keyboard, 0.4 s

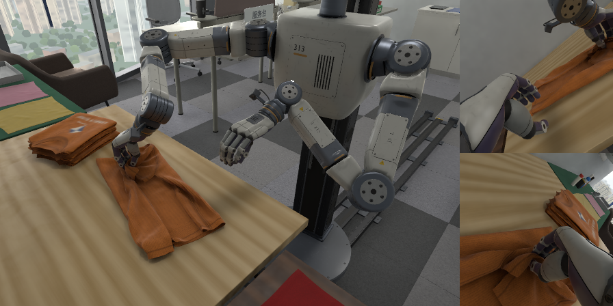R -304 558 782, -1 100 0, -98 -1 22, 2, tips 16 43 122, 21 59 125, 4 59 124, -12 56 122, -28 58 110. L 7 480 706, -33 91 -26, 71 42 56, 44, tips 14 -17 124, 21 -76 125, 4 -76 125, -13 -77 122, -28 -78 109. Base. Camera 1387, 0 55 84, 100 0 0

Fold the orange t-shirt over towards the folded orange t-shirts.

R> d2 z19 thumb -1 -19 4 index 0 11 1 middle 0 8 2 ring 0 9 0 little 0 9 0
